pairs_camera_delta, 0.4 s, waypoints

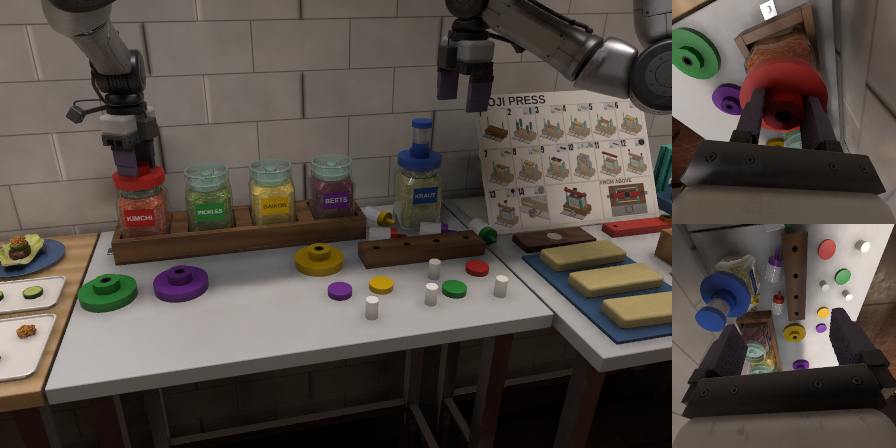R 228 -227 963, 0 90 43, 31 41 -86, 94. L -376 -110 1000, -1 90 44, 29 -42 86, 42. Base. Camera 515, 0 -90 -44

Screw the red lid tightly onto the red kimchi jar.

R: position x=+0 y=+0 z=+0 | L: position x=+1 y=+0 z=-1 rotation rx=-0.1 ry=+1.3 rz=+0.6 grip=+13 | base forward=+0 left=+0 turn_left=+0.0
